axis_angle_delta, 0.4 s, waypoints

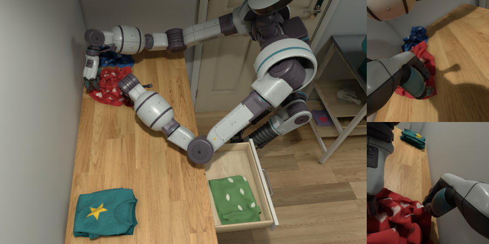R 913 -49 891, -1 -1 -100, 34 94 -1, 0, tips 20 49 152, 31 59 154, 4 61 153. L 737 -27 820, 0 0 -100, -29 96 0, 27, tips 22 -35 153, 30 -81 154, 6 -83 154. Base. Camera 595 1064 2019, -9 -61 -79, -100 7 5

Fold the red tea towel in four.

right position: 0.1 0.0 0.0; rotation: -0.92 0.37 0.08 0.1; thumb: 0.5 3.0 -1.4; index: -0.3 -2.1 -1.1; middle: 0.2 -0.9 -0.5
left position: 0.0 0.0 -0.3; rotation: 0.37 0.86 0.36 0.2; gripper: 0.0; thumb: 0.3 -3.2 -1.1; index: -0.1 2.2 -0.7; middle: 0.0 1.4 -0.4
base: 0.0 0.0 0.0
